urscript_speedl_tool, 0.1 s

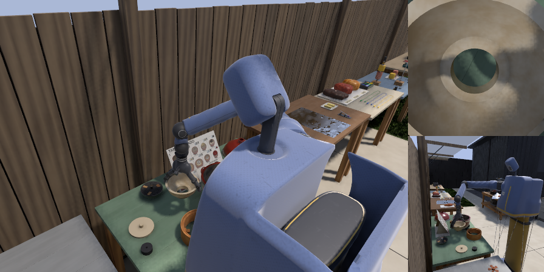R -93 1032 1168, 0 100 0, -91 0 40, 152, tips 0 -110 164, 15 106 168, -15 107 168. Base. Camera 1211, 2 51 86, 100 -3 0

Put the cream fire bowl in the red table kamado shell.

speedl(in_tool([0.001, -0.001, -0.029, 0.00, 0.00, 0.00]), a=5)
rq_move(0)
set_thumb([0.000, 0.000, 0.000])
set_index([0.000, 0.000, 0.000])
set_middle([0.000, 0.000, 0.000])
set_base([0.000, 0.000, 0.00])
